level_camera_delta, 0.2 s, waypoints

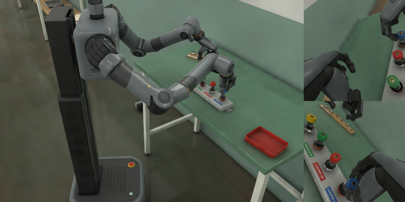R 353 851 1283, 0 100 0, 53 0 85, 22, tips 17 25 123, 25 64 125, 6 62 124, -13 40 66. L 299 799 1488, 0 100 -1, -99 0 14, 24, tips 17 -18 108, 26 -74 109, 6 -44 75, -13 -40 67. Base. Camera 946, -1 58 81, 100 1 0

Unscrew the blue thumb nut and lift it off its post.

R499499500500500500484t500504499i500497499m500498499r500500497 L500500500500500500499t500500500i500500500m500500500r500500499 B500500500
